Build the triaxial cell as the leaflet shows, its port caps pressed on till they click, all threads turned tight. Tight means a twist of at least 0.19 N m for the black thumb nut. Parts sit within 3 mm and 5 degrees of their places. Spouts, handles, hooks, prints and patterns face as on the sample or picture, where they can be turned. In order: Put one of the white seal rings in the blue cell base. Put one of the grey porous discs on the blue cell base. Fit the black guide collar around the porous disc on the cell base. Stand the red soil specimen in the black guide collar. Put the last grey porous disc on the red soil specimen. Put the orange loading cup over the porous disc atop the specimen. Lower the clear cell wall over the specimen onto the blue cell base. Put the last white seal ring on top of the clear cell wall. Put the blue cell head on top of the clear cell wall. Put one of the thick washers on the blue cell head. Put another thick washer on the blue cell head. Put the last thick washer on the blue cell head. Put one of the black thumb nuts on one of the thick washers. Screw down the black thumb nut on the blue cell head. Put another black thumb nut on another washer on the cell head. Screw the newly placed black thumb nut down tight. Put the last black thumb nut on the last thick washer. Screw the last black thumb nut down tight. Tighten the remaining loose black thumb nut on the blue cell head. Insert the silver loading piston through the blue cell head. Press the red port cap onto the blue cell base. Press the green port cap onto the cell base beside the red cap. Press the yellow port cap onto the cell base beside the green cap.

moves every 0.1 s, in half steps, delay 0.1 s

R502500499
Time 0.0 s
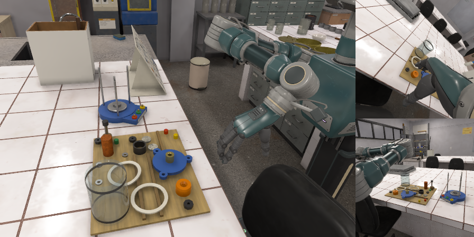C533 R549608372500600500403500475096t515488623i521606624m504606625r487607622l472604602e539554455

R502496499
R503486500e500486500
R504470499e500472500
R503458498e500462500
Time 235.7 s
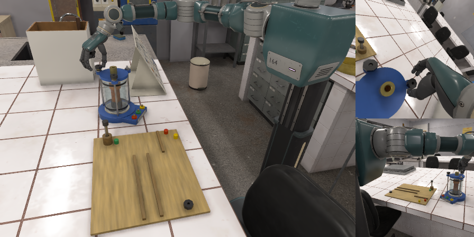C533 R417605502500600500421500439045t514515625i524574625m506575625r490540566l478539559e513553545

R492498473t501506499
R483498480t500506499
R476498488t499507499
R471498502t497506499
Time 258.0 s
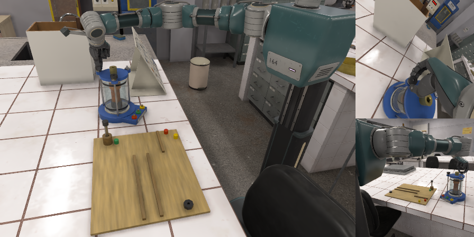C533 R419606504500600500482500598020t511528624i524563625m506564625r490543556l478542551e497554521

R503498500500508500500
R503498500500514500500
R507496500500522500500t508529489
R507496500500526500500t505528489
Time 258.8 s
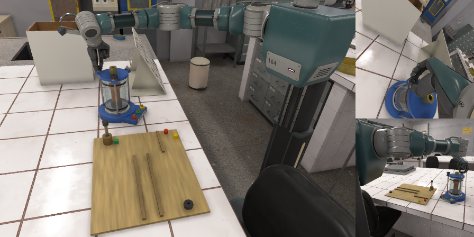C533 R418607504500600500492500600019t519529624i523561624m505564625r490543556l478542551e495555517

Rt504529488i498490496
hold
Rt503521493i499493498m500487495
Rt501506499i500498500m500496499
Rt501499500i500501500m500501500
Rt501499500i500501500
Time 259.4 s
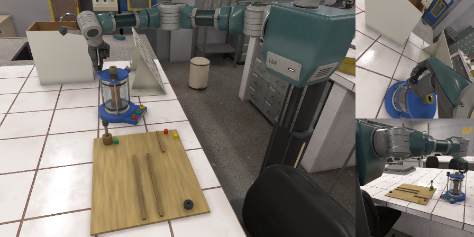C533 R418606504500600500492500600021t518528624i523562625m505565626r490543556l478542551e496555518

Rt501499500i500502500m500502500
Rt500499500i500502500m500502500
Rt499494500i500507500m500506500r500499502l500499501
Rt497491499i500512500m501508499r500498503l500499503
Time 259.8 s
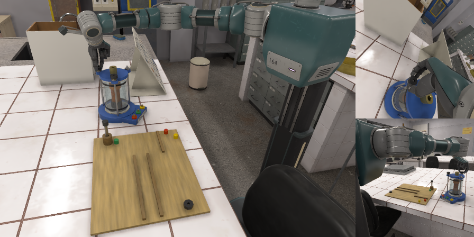C533 R418606505500600500493500600026t519525624i523565625m505567626r490543556l478541551e496555518

Rt497493500i500509501m501507500r500497504l501498506
Rt497497500r500499506
Rr500500504l500499502
Rt499501500r500500502l500500502
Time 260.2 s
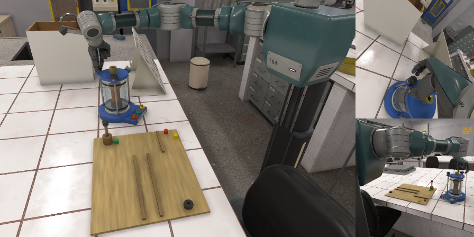C533 R418606505500600500493500600042t516518624i523575625m506575626r490541562l479539556e496555517

Rr500500502
hold
Rr500500502l500500502
Rr500500502
R504492499
R505466496500498500500l501500501
R510440490500494500500
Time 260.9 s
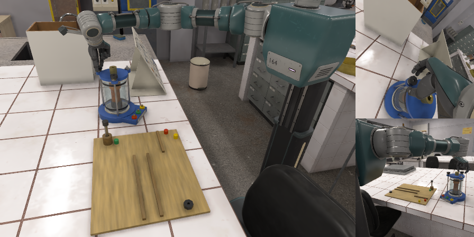C533 R418606505500600500493500600042t515518624i523575626m506575626r490541566l478539559e496555517

R522432476500482500500
R529440463500472500500
R536464455500466500500
R537488452500462500500e511490527
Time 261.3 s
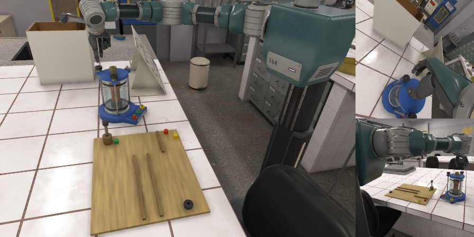C533 R422593500500600500481500598042t515518624i523575626m506575626r490541566l479539560e497551521

R537504452500462500500e512496523
R535510451500462500500
R537514449499462498500
R537516449499462498500
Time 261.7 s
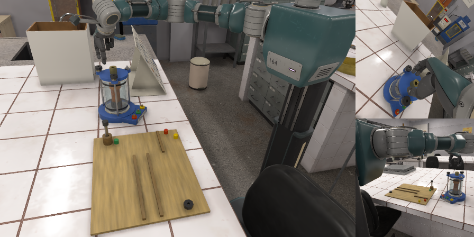C533 R429593490499600500454499589041t515518624i523575626m506575626r490541566l479539560e500550527

R537514452500462500500
R537514452500462500500
R537516452500462500500
R537516452499462498500
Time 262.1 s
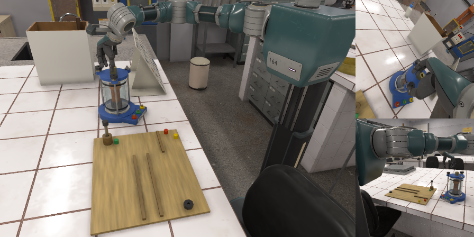C533 R436596479500600500430500572041t515518624i523575626m506575626r490541566l479539560e502552530

R538514451499464498500
R538514451500464500500
R535516451500462500500e502500503
R535516451500462500500e502500503
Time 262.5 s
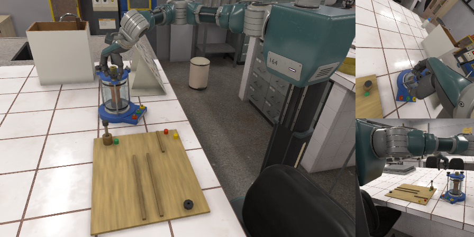C533 R444600468500600500413500549041t515518624i523575626m506575626r490541566l479539560e503553532

R537514452500462500500e502504503
R537514452499462498500e502506503
R537514452499462498500e501504502
R538516451500462500500e500504500
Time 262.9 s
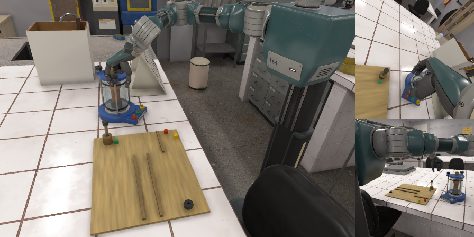C533 R451603458500600500402500522041t515518624i523575626m506575626r490541566l479539560e503554532

R537516449500462500500e499506498
R535514451499462498500e499504498
R537514452499462498500
R537514452498462501500
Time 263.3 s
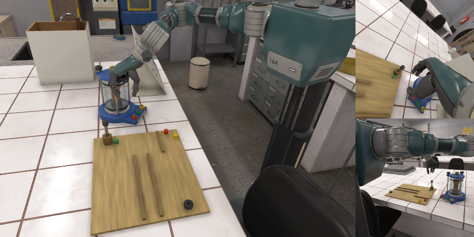C533 R458607447500600501400500493041t515518624i523575626m506575626r490541566l479539560e502554531

R537516452498462501500
R535516451500462500500
R535516451500464500500
R538514451500464500500
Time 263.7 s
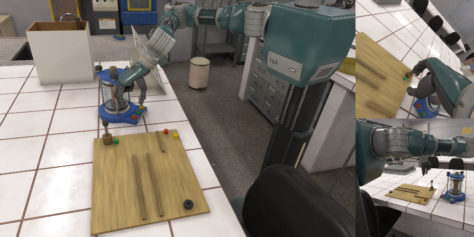C533 R466611437500600500406500465041t515518624i523575626m506575626r490541566l479539560e501556528

R537514452500462500500
R537516452499462498500
R537516452499462498500e491504482
R537514452500462500500e489498478
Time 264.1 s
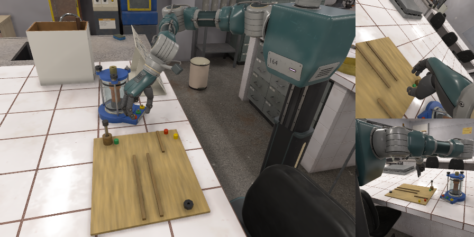C533 R473614426500600500420500440041t515518624i523575626m506575626r490541566l479539560e499559524

R535514451500462500500
R535516451500462500500
R537516452498462501500
R537514452497462500500
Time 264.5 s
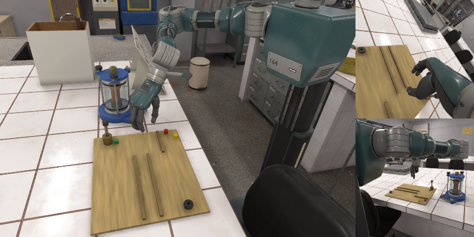C533 R481618416500600501441501420041t515518624i523575626m506575626r490541566l479539560e496559518

R537514452499464498500
R537516452500464500500
R535516451500462500500
R535516451500462500500
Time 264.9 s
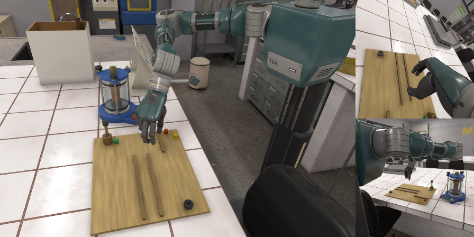C533 R488621405500600500465500406041t515518624i523575626m506575626r490541566l479539560e494561510

R537514452500462500500e489500453
R537514452500462500500e491500454
R537514452500462500500e493506450
R537516452500462500500e495510446
